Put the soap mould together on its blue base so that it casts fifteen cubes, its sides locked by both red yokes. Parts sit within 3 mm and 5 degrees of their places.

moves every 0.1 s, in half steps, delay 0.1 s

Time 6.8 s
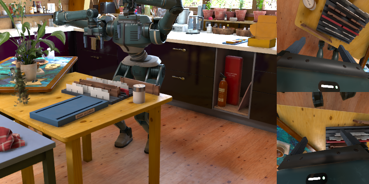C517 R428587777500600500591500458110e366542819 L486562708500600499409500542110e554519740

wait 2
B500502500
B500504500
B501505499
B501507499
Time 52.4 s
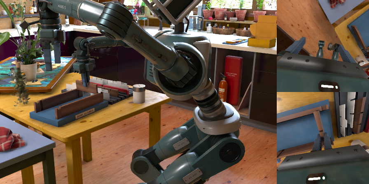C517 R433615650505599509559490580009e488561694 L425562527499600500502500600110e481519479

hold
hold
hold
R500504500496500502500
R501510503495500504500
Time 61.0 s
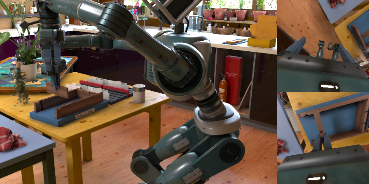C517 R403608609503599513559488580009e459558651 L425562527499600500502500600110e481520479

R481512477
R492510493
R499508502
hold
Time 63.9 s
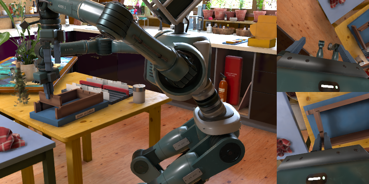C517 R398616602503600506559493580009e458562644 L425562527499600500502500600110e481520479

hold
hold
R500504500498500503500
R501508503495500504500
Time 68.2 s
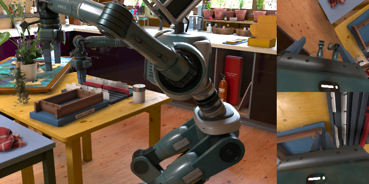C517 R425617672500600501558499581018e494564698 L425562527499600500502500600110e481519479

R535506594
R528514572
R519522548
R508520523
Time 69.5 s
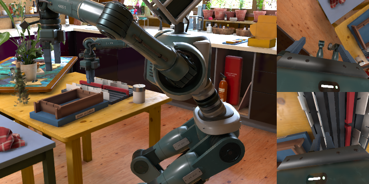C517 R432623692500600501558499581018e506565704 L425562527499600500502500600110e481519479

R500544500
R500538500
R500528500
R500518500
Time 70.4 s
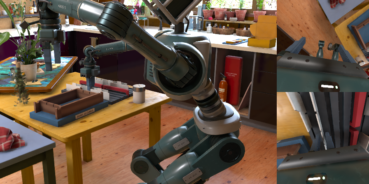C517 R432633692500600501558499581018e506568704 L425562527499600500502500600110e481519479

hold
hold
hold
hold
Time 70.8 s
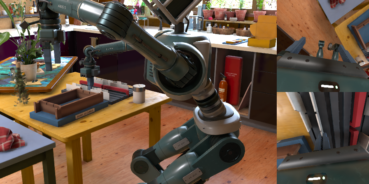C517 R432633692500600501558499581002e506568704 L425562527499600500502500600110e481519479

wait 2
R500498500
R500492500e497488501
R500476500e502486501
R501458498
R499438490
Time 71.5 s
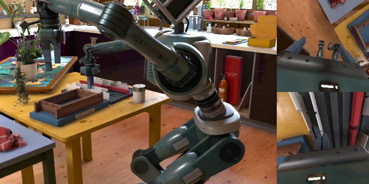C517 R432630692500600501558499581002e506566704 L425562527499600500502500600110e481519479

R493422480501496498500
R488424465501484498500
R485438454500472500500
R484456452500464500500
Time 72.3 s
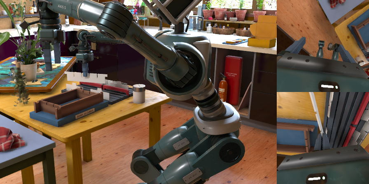C517 R427609677501600501527499596002e499562701 L425562527499600500502500600110e481519479

R484492456500462500500
R484494456500462500500
R484496456499460502500
R484498456499460502500
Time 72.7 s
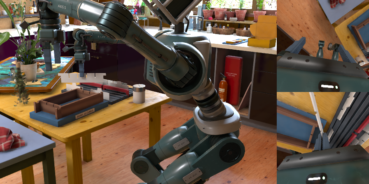C517 R424608668501600501499499600002e493561697 L425562527499600500502500600110e481519479

R484500456500460500500e472494481
R484500456500462500500e473492479 Le500500500
R485500454500462500500e473496479
R485502454500460500500e474496478
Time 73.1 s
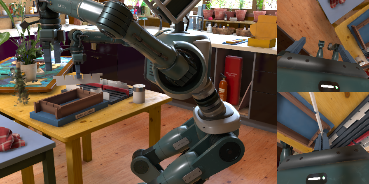C517 R421608659500600501471499596002e488560694 L425562527499600500502500600110e481519478

R484498456500460500500e474496478
R486498457500462500500
R484498456500462500500
R483502453500460500500
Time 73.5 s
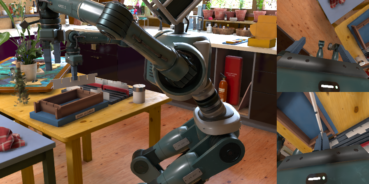C517 R418607649500600501445499583002e482560689 L425562527499600500502500600110e482519479

R482502451499460502500
R482502443499462502500
R479502437500466500500
R479508441500478500500
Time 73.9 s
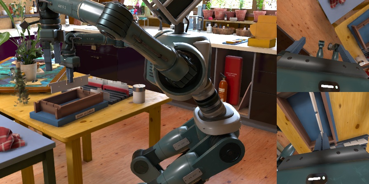C517 R413608637500600501422499563002e474560681 L425562527499600500502500600110e481520479

R483512453500490500500
R492514474
R496510491
R500508500
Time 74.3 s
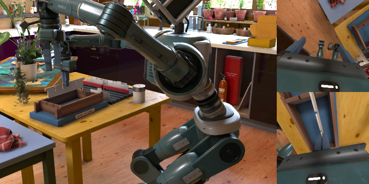C517 R411610630500600501419499559002e471561676 L425562527499600500502500600110e481520479

hold
R500502500
R500502500
hold
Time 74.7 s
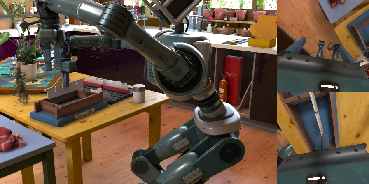C517 R411611630500600501419499559002e471561676 L425562527499600500502500600110e481520479

hold
hold
R500508500
R499516502
R499520502
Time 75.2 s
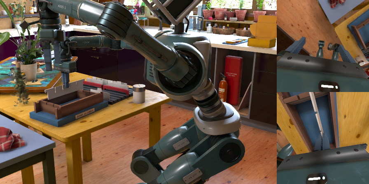C517 R411613630500600501419499559002e471562676 L425562527499600500502500600110e481520479

R500518500
R500522500
R500526500
R499528502499500502500
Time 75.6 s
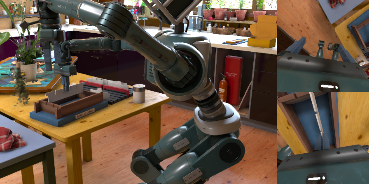C517 R411617630500600501419499559002e471563676 L425562527499600500502500600110e481520479

R499526502496500502500
R502524501
R500520500
R500514500
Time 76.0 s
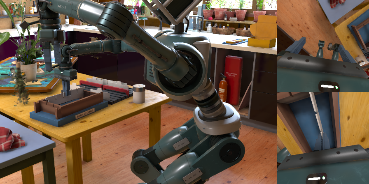C517 R411622630499600499419500559002e472566677 L425562527499600500502500600110e481520479

R500512500
R501508498
R501506498503500499500
R501504498
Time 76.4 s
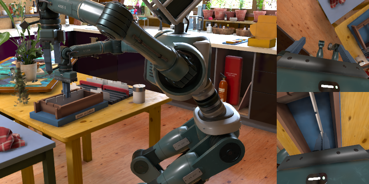C517 R411624630499600500419499559002e471567677 L425562527499600500502500600110e481520479

R500504500503500499500
R500502500501500498500
hold
hold
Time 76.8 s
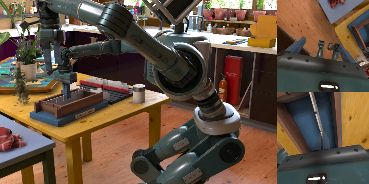C517 R411625630500600501419499559002e471567676 L425562527499600500502500600110e481520479

R500504500
R500510500
R500512500
R500510500
hold
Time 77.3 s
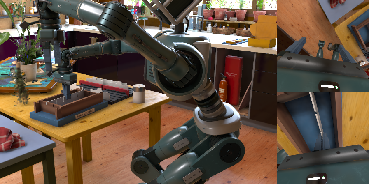C517 R411627630500600501419499559002e471568676 L425562527499600500502500600110e481520479

hold
hold
R500502500500500500516
hold
hold
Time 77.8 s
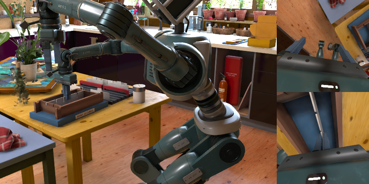C517 R411627630500600501419499559006e471568676 L425562527499600500502500600110e481520479

R500500500
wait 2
R500496500
R500490500
R501472503
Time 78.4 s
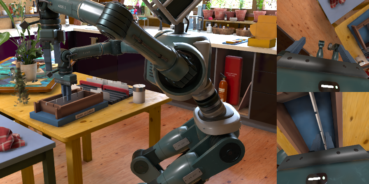C517 R411627630500600501419499559018e471568676 L425562527499600500502500600110e481520479

R505458512
R518454541500506500500
R532464569500514500500
R538478582500526500500
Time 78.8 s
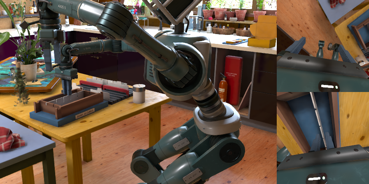C517 R413620634500600501420499560018e473565679 L425562527499600500502500600110e481520479

R540490583500534500500e555492557
R536498578501538498500e553492549
R534500573501540498500
R532500569500540500500
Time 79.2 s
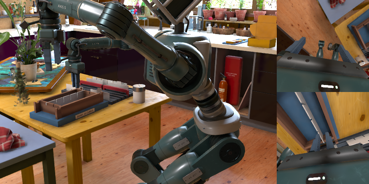C517 R420617651499600501435499576018e484563691 L425562527499600500502500600110e481519479

R532500569500540500500
R532500569500540500500
R531500566500538500500
R531500566500538500500
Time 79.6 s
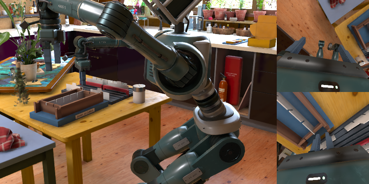C517 R427617665500600501460499591018e495564698 L425562527499600500502500600110e481519479

R532500569500538500500
R532500569501540498500
R532500569501540498500
R533502567500540500500
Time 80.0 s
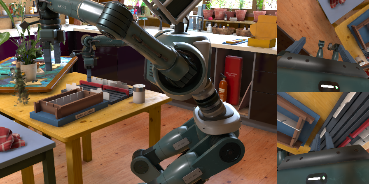C517 R433617679500600501486499599018e505564703 L425562527499600500502500600110e481519479

R533502567500538500500
R530500568500538500500
R530498568500538500500
R532500569500540500500
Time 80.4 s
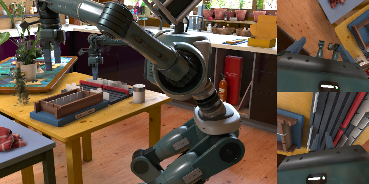C517 R440617693500600501515499599018e514564706 L425562527499600500502500600110e481519479

R533500567500540500500
R532500572500540500500
R536500578500538500500
R539502585501532498500
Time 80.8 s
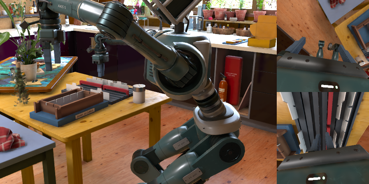C517 R447617708500600501542499591018e522564708 L425562527499600500502500600110e481519479

R539506585501524498500
R532514569500514500500
R521522547
R512520523
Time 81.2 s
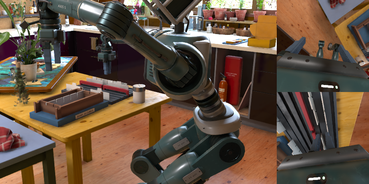C517 R454618724501600501558499581018e528563709 L425562527499600500502500600110e481519479

R503512506
hold
R498502499
hold
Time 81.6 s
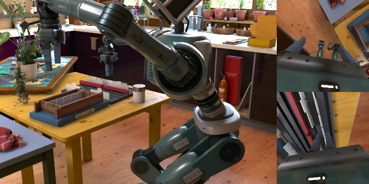C517 R456621727501600501558499581018e528564709 L425562527499600500502500600110e481519479

hold
R500506500
R500514500
R500530500
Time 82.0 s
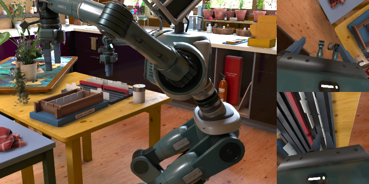C517 R455622727501600501558499581018e528564709 L425562527499600500502500600110e481519479

R500540500
R500542500
R500538500
R500528500
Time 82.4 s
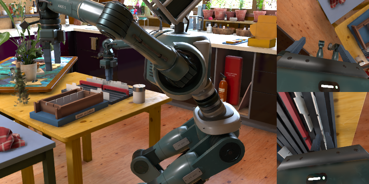C517 R456630727501600501558499581018e528564709 L425562527499600500502500600110e481519479

R500518500
R498508499
hold
hold
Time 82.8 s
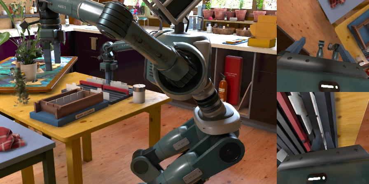C517 R455633727501600501558499581018e527565709 L425562527499600500502500600110e481519479

R500500500500500500482
hold
hold
hold
hold
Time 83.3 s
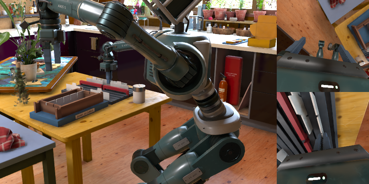C517 R455633727501600501558499581003e527565709 L425562527499600500502500600110e481519479

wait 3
R500496500
R500490500
R500476500
R501462498
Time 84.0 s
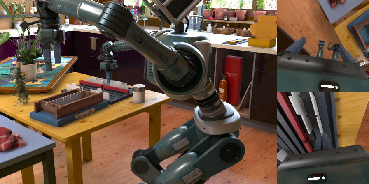C517 R456632727501600501558499581002e527565709 L425562527499600500502500600110e481519479

R498440492500498500500
R495424481500496500500
R487420458500488500500
R479428437500478500500
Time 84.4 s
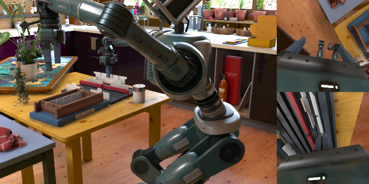C517 R455621725501600501557499582002e528564709 L425562527499600500502500600110e481519479

R474446425501468498500
R472464421501464498500
R473480422498462499500
R475490423497460501500e472494496 Le499500502
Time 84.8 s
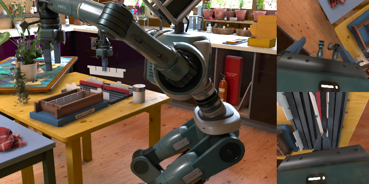C517 R450609711501600502540498592002e525563708 L425562527499600500502500600110e481519479

R474496425500460500500
R473498427500462500500
R474500425500462500500
R476500426498462499500
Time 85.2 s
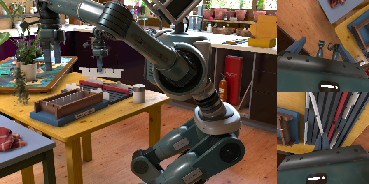C517 R445608695501600502512498599002e518562707 L425562527499600500502500600110e481519479

R474500425500462500500
R473500427500462500500
R474500425499462502500
R474500425498462499500e455492481
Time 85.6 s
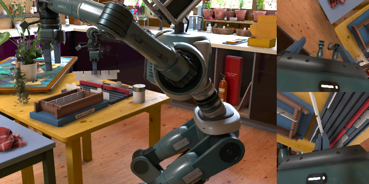C517 R439608680501600502485498599002e509562705 L425562527499600500502500600110e481519479

R474500425500462500500
R473498427500462500500
R474500425500462500500
R474500425498462499500
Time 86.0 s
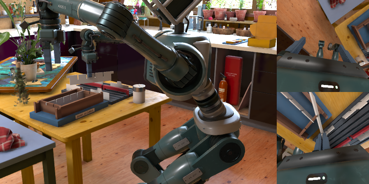C517 R434608664500600502458499591002e499561701 L425562527499600500502500600110e482519479

R474500425500462500500
R474500425499462502500
R473500419499462502500
R471500414500464500500
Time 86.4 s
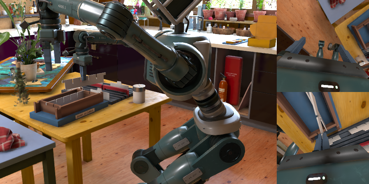C517 R429608649500600501435499576002e488561694 L425562527499600500502500600110e482519479

R470502409500472500500
R469504410500480500500
R475508428500488500500
R483512449
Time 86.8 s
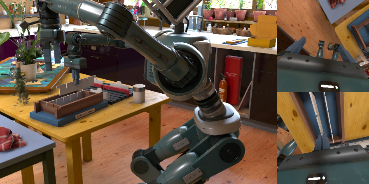C517 R423608630500600501420499561002e476561682 L425562527499600500502500600110e482519479

R492514474
R498510492
R500506500
R499504502
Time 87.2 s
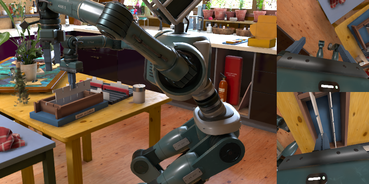C517 R420611623500600501419499559002e472562678 L425562527499600500502500600110e482519479

hold
R500502500
hold
hold
hold
